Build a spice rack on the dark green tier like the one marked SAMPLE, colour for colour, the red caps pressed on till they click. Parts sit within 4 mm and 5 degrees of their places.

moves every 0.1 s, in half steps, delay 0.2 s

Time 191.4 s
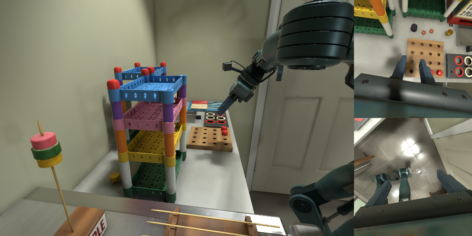C521 R626536474499600500548500588110e696493502 L543558407446582518531500595031e553498330

L543564563
L531546548
L520530531
L510514514
hold
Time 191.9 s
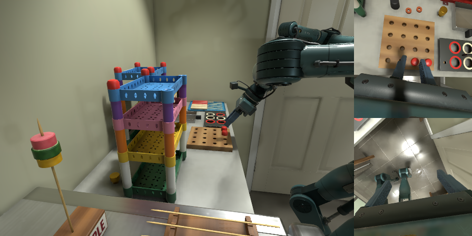C521 R626536475499600500548500588110e696492502 L554575424446582518532500595031e557508348

hold
L490504503
L482512504
L483520505
L488526504
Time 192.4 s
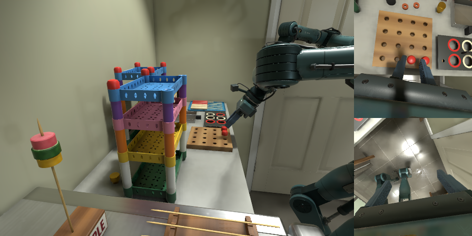C521 R626536474499600500548500588110e696492502 L553576426446582518532500595031e557509349

L493528502
L498528499e502508505
L500522500
L499516502
L500510500
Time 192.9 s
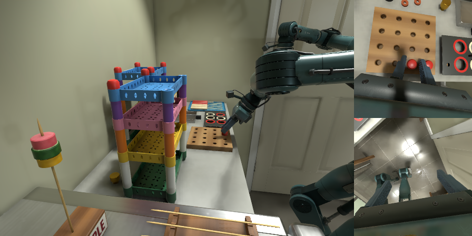C521 R626536474499600500548500588110e696493502 L551583426446582518532500595031e558512350

L500504500500500500469
hold
hold
hold
hold
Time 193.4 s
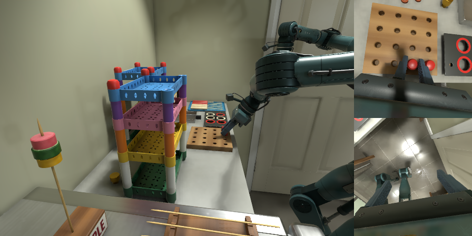C521 R626536474499600500548500588110e696493502 L551585426446582518532500595024e558513350

hold
L500498500
L500484500
L499466497
L494446487
L486434474
L474434450
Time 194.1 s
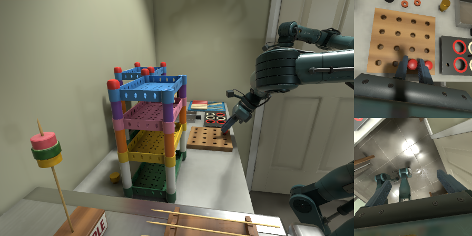C521 R626536475499600500548500588110e696493502 L551578425446582518532500595024e557509348

L462438429
L454438417e489454409
L454436412e496452401
L454434412
L454434412
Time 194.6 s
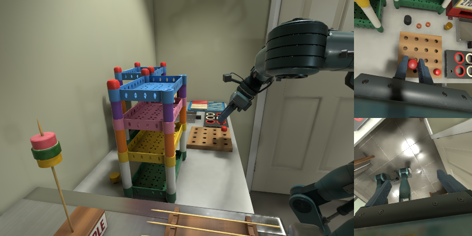C521 R626536474499600500548500588110e696493502 L541560406446582518532500595024e553497325

L454436412
L454436412
L454436412e533480406
L454434412
L454434412
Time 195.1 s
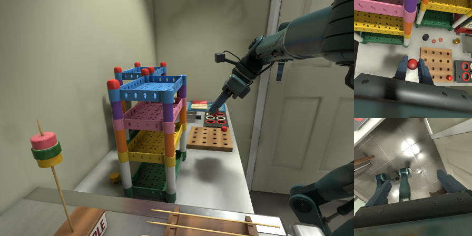C521 R626536474499600500548500588110e696493502 L528542382446582519532499595024e559491297

L452436410
L452436412
L454436412
L454436412
L454436412
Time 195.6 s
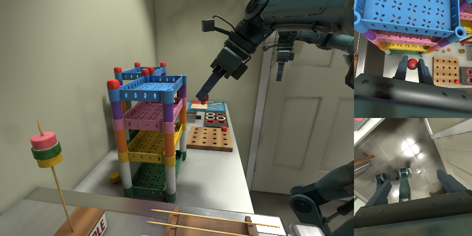C521 R626536474499600500548500588110e696493502 L515525358446582519532499595024e570491278

L458440418e525496473
L462446429
L473460447
L481474465
L489488483
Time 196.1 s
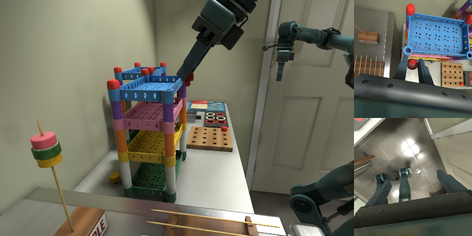C521 R626536474499600500548500588110e696493502 L505509337446582519532499595024e576491271

L498496495
hold
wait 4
L499502502
hold
hold
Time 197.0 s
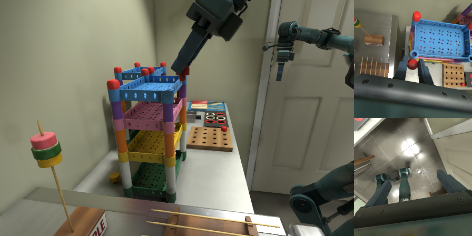C521 R626536474499600500548500588110e696493502 L504508335446582518532500595024e576491271

hold
L489500507
L476502513
L470508517
L470510517499500502500
L479514511
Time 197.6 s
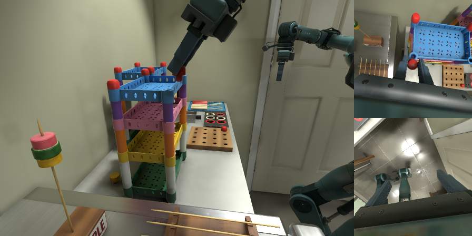C521 R626536474499600500548500588110e696493502 L500508337446582518532500595024e574490274

L487518506
L495520502
L500522500
L500520500
L500518500
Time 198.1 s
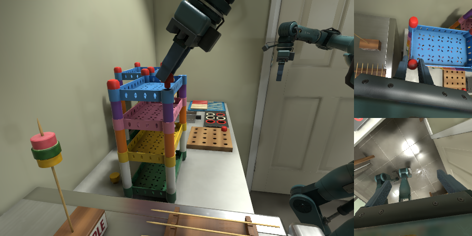C521 R626536474499600500548500588110e696493502 L496513339446582518532500595024e573491275

L500512500
hold
hold
L498514499
L498522499
L498530499499500497500
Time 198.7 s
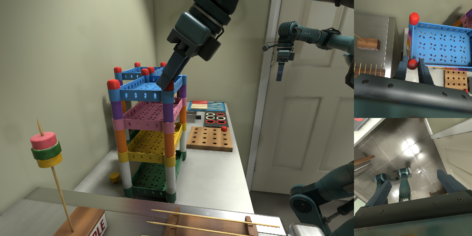C521 R626536474499600500548500588110e696493502 L496516339445582518532500595024e573492274

L496536500
hold
hold
L496526499
L498514499
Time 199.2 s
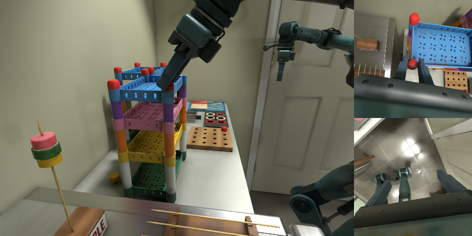C521 R627536474499600500548500588110e696493502 L496516339444580519532500595024e573492274

L498508499
L500506500
L500504500
hold
hold
L500504500499500497510
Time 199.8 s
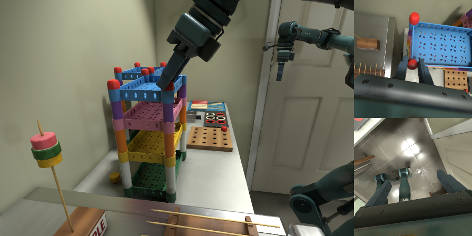C521 R626536474499600500548500588110e696493502 L496516339445582518532500595024e573492275

L500502500499500497507
hold
L499494502
L500480500
L502468501e501486503
L509466505e500482504
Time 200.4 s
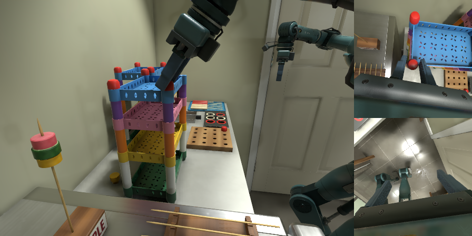C521 R626536474499600500548500588110e696493502 L496515339446582518532500595031e572491275

L519474513
L539500527
L556524540
L570542554
L580550566
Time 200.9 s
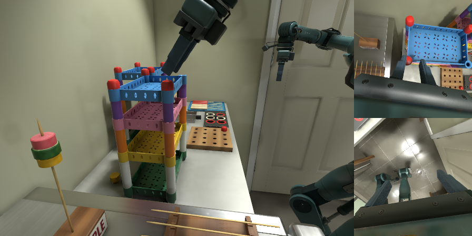C521 R626536474499600500548500588110e696493502 L502511344446582518532500595031e573489275

L579556574
L571560580e476494531
L561562584e467488550
L555564588e461488565
L549566593
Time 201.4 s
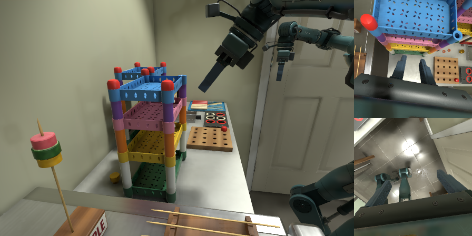C521 R626536474499600500548500588110e696492502 L522525363446582518532500595031e568489282

L544566593
L543564593
L543566593
L542566594e472516609
L544566595e481520615
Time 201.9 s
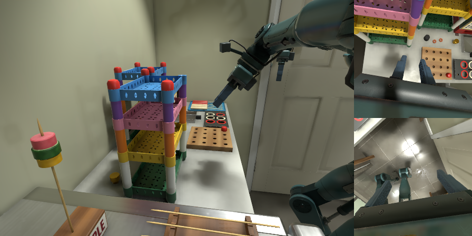C521 R626536474499600500548500588110e696493502 L535543388446582518532501595031e556490307

L544564593e490528614
L543564593e499536613
L543564593e507538607
L543564593
L540560587
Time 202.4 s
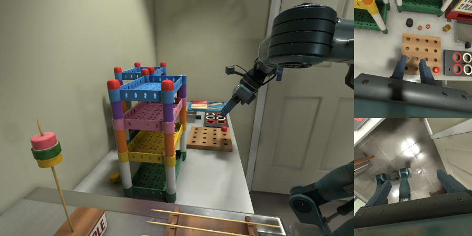C521 R626536474499600500548500588110e696492502 L547561414446582517531501595031e554498338

L535554577
L526540557
L517526536
L508512518
hold
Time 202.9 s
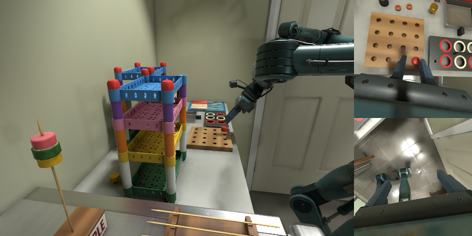C521 R626536475499600500548500588110e696493502 L556575434446582517531501595031e561508358

hold
hold
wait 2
L498498499
hold
hold
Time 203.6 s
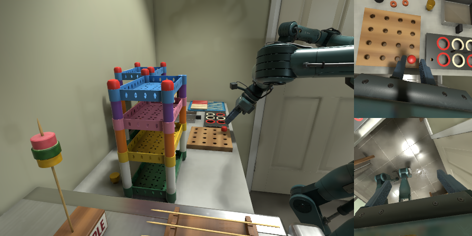C521 R626536474499600500548500588110e696493502 L557576435446582518532500595031e561508359

hold
L490506503
L483512505
L483520505
L488526504
L493528502
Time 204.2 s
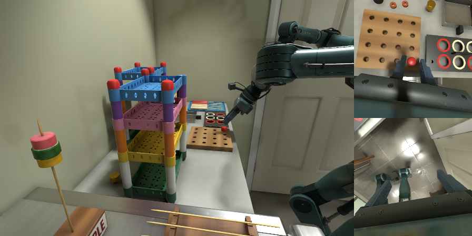C521 R626536474499600500548500588110e696493502 L554577436446582518532500595031e561509359

L498526499
L500524500
L502518501
L502510501
L500504500500500500469
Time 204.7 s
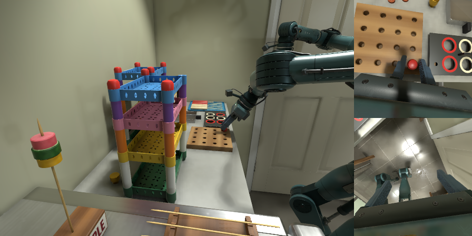C521 R626536474499600500548500588110e696493502 L553584436446582518532500595031e562513359

hold
hold
hold
hold
hold
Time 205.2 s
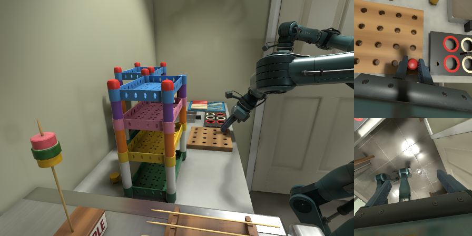C521 R626536474499600500548500588110e696493502 L553585436446582518532500595024e562514359

L500496500
L500484500e499484504
L498466499
L495444492
L484428479
L470422461
L458420446
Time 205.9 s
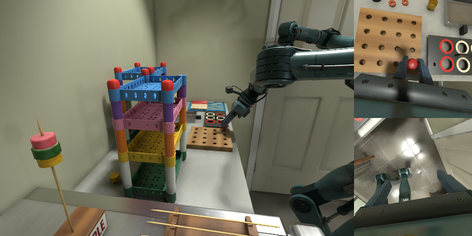C521 R626536475499600500548500588110e696493502 L552576435446582518532500595024e560506356

L451418437
L449418436
L449418436e491450422
L452418435e496452424
L452418435e501460423
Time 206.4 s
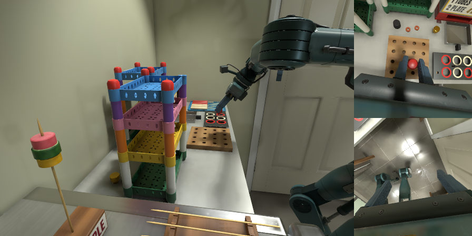C521 R626536474499600500548500588110e696493502 L540554420446582518532500595024e554493335

L449418436e506466427
L449418436
L449418436
L449418436
L451418437
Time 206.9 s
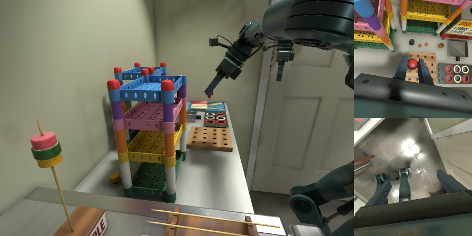C521 R626536474499600500548500588110e696493502 L526531402446582518532500595024e556484315

L456424441
L460434447
L470452461
L479468475
L490484488
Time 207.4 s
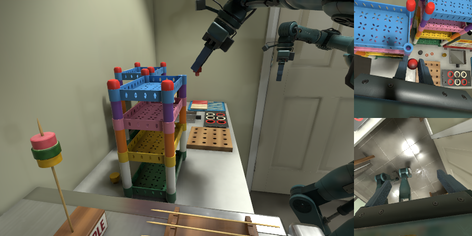C521 R626536474499600500548500588110e696493502 L514511386446582518532500595024e560480304

hold
hold
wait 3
L501502503
hold
hold
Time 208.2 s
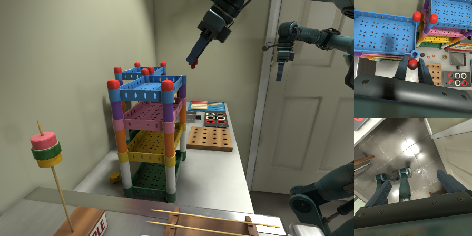C521 R626536474499600500548500588110e696493502 L512508384446582518532500595024e560480303

hold
L489502507
L476502513
L471508515e495496519
L469512514
